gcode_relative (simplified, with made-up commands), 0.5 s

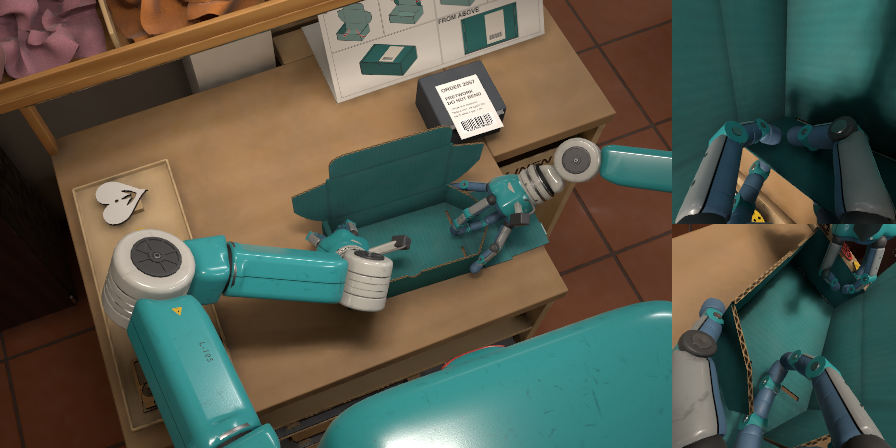R 417 -120 35, 1 85 -52, 100 -1 0, 126, tips 0 -72 123, 5 0 123, 0 76 122, -4 0 123. L 456 83 43, 65 1 -76, -53 -71 -47, 14, tips 0 14 116, 12 0 118, 0 -14 118, -15 0 118. Base. Camera -56 225 1168, 43 -13 -89, -33 -94 -2

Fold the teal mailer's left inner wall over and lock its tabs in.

T1 G91 G1 X0.0 Y0.0 Z0.0 A0.0 B0.0 C0.0 S119.8
T2 G91 G1 X4.7 Y-0.8 Z-12.5 A-0.2 B-0.2 C-1.0 S21.1
T2 M100 (thumb) 0.0 5.5 2.7
T2 M100 (index) 9.5 0.0 6.2
T2 M100 (middle) 0.0 -8.2 5.4
T2 M100 (ring) -8.5 0.0 5.3
